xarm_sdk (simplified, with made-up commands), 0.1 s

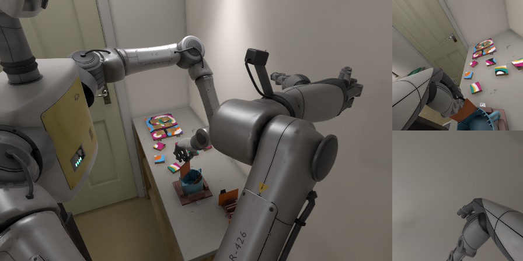R 646 -108 734, 24 97 -7, 97 -24 2, 104, tips 9 -10 133, 25 112 135, 7 113 135, -11 113 131. L 398 336 169, -6 10 -99, 78 -62 -10, 0, tips 18 -45 132, 24 -59 133, 7 -58 132, -11 -67 131. Camera 420 -551 917, 2 83 -56, 100 -4 -2
right.set_servo_cartesian([645.9, -107.9, 733.8, 167.4, -85.6, 88.5])
right.set_gripper_position(850)
right.move_thumb(8.8, -10.0, 133.1)
right.move_index(24.9, 112.2, 134.9)
right.move_middle(6.5, 112.7, 135.3)
right.move_ring(-11.4, 113.1, 131.3)
left.set_servo_cartesian([398.1, 335.7, 169.1, -174.1, -2.2, 51.3])
left.set_gripper_position(0)
left.move_thumb(17.9, -45.2, 132.1)
left.move_index(24.2, -58.7, 133.0)
left.move_middle(6.7, -58.0, 131.8)
left.move_ring(-11.3, -67.3, 131.3)

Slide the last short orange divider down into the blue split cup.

right.set_servo_cartesian([646.2, -107.8, 733.9, 166.9, -85.6, 89.0])
left.set_servo_cartesian([398.4, 335.3, 167.4, -174.1, -2.2, 51.3])
left.move_thumb(23.6, -72.9, 117.0)
left.move_index(22.2, -45.7, 127.1)
left.move_middle(5.4, -47.1, 126.0)
